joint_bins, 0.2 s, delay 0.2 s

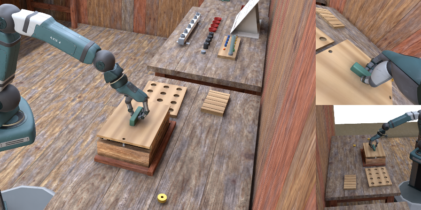R joints 41 7 106 30 4, 479 -338 125, 4 3 -100, 72 -70 1, 15, tips 16 31 124, 21 60 126, 4 61 125. Torso joints 469. Base. Camera 16 -1313 858, 41 73 -54, 89 -46 6

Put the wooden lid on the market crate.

128 129 130 125 128 1 128 128 128 128 128 128 128 128 128 128 128 128 128
